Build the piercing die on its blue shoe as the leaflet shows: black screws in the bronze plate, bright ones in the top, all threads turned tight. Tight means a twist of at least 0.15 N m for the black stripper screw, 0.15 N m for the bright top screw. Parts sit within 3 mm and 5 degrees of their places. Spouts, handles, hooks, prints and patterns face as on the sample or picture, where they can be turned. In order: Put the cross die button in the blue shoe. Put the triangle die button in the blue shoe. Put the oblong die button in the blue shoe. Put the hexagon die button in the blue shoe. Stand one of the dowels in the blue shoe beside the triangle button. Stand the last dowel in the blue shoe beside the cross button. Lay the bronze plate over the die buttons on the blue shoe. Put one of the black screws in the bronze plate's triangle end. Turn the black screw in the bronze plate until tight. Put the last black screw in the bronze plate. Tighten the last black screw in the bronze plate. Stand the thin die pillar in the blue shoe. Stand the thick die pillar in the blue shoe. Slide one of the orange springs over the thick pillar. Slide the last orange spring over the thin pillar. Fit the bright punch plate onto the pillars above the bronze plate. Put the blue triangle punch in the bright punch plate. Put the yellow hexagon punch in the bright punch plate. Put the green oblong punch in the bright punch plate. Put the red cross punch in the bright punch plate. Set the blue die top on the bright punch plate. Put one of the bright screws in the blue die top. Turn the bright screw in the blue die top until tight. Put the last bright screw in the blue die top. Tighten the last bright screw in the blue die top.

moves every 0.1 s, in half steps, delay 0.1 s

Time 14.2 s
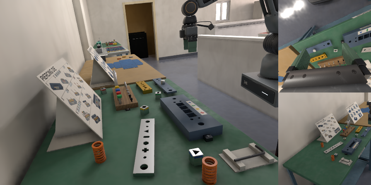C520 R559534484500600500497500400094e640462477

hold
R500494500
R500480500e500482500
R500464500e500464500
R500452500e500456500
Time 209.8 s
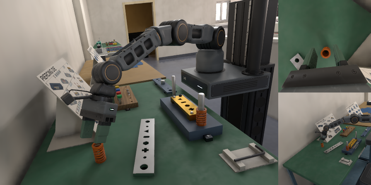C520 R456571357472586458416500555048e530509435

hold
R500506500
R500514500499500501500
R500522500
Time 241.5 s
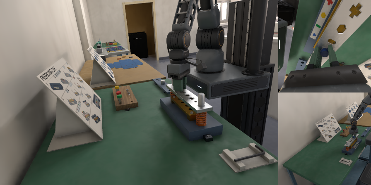C520 R533565426500600500439500421023e568449467

hold
hold
hold
R500492500
R500478500
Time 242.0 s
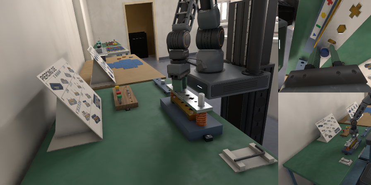C520 R533565426500600500439500421031e568449467

R493456504
R484436513
R466432528500500500503
R442446549
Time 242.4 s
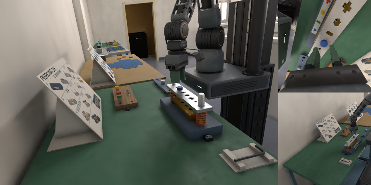C520 R530552429499600500439499421031e573446475

R420468564
R409488573501498499500
R407502577
R406510578501498501500
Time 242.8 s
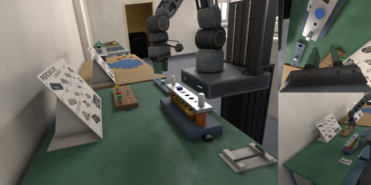C520 R514548442500600500439500420034e571446478

R406514578501496501500
R404520577
R406524575
R406526575501498501500
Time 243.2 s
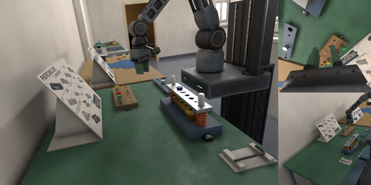C520 R494551459500600500441500419034e560449479

R409526575
R409530575500498500500
R407536574500496500500
R409540573
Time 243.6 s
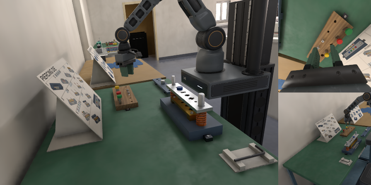C520 R474556475501600500442500419034e544456483

R420546564
R439552552
R461552532
R483540514
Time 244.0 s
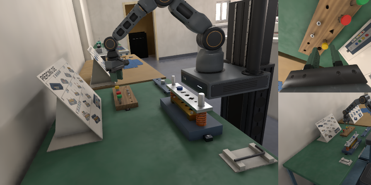C520 R459566487501600500443500418034e530468488

R494526503
hold
hold
hold
